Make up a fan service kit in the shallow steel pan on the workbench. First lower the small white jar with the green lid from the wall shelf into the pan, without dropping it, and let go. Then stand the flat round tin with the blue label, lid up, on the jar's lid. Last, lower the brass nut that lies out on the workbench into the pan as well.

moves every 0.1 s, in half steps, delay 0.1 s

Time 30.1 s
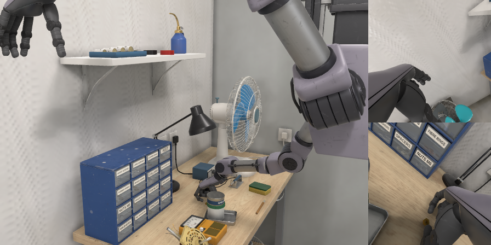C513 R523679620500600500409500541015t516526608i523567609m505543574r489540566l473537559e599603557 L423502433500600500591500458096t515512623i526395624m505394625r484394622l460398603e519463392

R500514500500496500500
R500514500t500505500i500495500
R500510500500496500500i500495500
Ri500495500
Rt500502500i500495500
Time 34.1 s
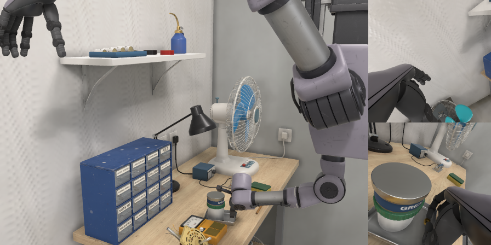C513 R547676582484599505531500595002t515533609i522554610m505545564r488543557l472539552e615612513 L423502433500600500591500458096t515512623i526395624m505394625r484394622l460398603e519463392

R496516502
hold
R503508497
hold
hold
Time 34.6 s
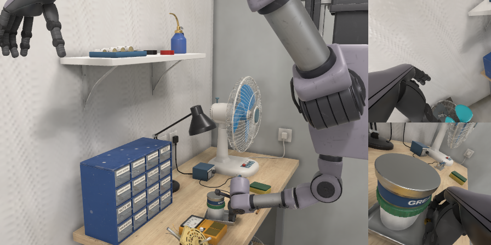C513 R546680583483598505531500595002t515533608i522554610m505545564r488543557l473539552e613612514 L423502433500600500591500458096t515512623i526395624m505394625r484394622l460398603e519462392

R503506497t501504499i500497498
Rt500501500i500499499
Rt500499500i500501500
R503502497
R504490498t500498500
R505474497t500498500i500501500
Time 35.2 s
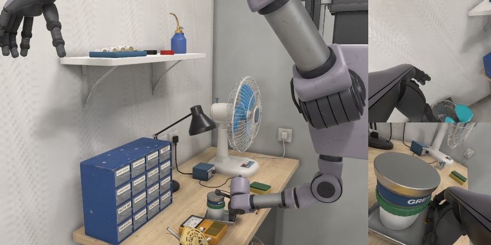C513 R546680583484599505531500595003t515532608i522555610m505545564r488543557l472539552e613612514 L423502433500600500591500458096t515512623i526395624m505394625r484394622l460398603e519463392

R511452496t500497500i500505500m500499503r500499503l500499502
R519432493t500494501i501509500m500499505r500499505l500499504
R536422492t500491501i501511500m500500506r500498506l500499505
R552420489500498500500t500490501i501512500m500500506r500499505l500499505
R559432487t500489501i501511500m500500505r500499504
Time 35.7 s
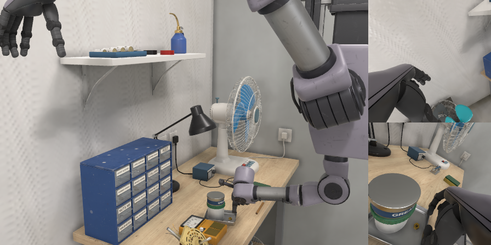C513 R551666581483598505531500595013t515526608i522564610m505544569r489541562l473538556e619612510 L423502433500600500591500458096t515512623i526395624m505394625r484394622l460398603e519463392

R559446487500498500500t500489505i501511501
R546462490501498498500t500489510i501511506
R534476495t500489513i500509509
R517488496t501495508i501508509
R506496500t500498502
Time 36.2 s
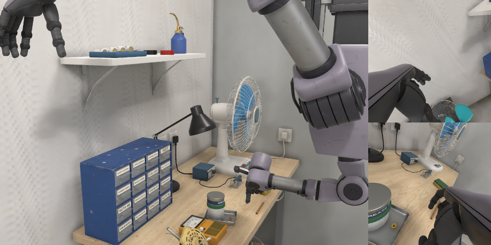C513 R563654579484598505529500596040t515508619i524582616m505544574r489540566l473537559e631610504 L423502433500600500591500458096t515512623i526395624m505394625r484394622l460398603e519463392

hold
Rt500500498
hold
hold
hold
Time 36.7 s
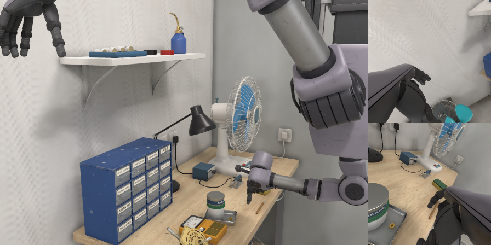C513 R564653579484599505529500596044t515507620i524586621m505544574r489540566l473537559e631610504 L423502433500600500591500458096t515512623i526395624m505394625r484394622l460398603e519463392

hold
hold
hold
hold
hold
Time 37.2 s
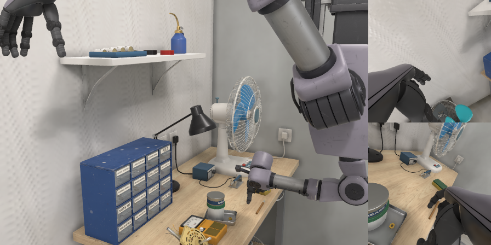C513 R564653579484599505529500596044t515506620i524586621m505544574r489540566l473537559e631610504 L423502433500600500591500458096t515512623i526395624m505394625r484394622l460398603e519463392

done
